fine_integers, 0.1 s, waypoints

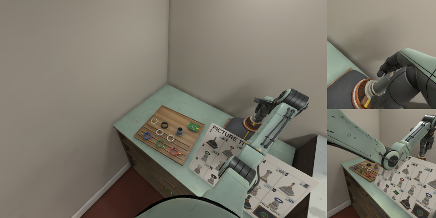R 789 -208 226, 2 4 -100, 100 -8 1, 49, tips 19 22 148, 31 90 150, 8 90 150, -14 48 80. Base. Camera 103 34 819, 62 30 -72, 43 -90 0
78878,-20767,22566,-22996,-21169,-587,4883,1940,2222,14844,3056,8999,14977,850,9032,14985,-1354,4842,7953,0,0,0

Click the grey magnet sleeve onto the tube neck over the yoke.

78464,-19923,28501,-23134,-21013,-584,4967,1940,2145,14844,3032,8995,14954,844,9043,14981,-1355,4893,7938,20,0,-1
